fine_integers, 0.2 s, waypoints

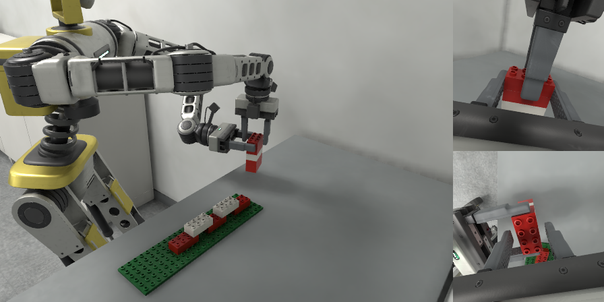R 504 24 138, 0 0 -100, 94 -35 0, 50. L 503 25 125, 94 -35 0, -35 -94 0, 63. Base. Camera 410 -898 570, 1 89 -46, 100 -1 1
50379,2413,13773,25797,17917,2,5049,50270,2537,12484,20335,-3663,20288,6329,0,0,0

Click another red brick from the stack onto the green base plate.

50378,2413,13773,25796,17916,6,1049,50265,2531,12492,20329,-3663,20292,5286,19,-12,-3
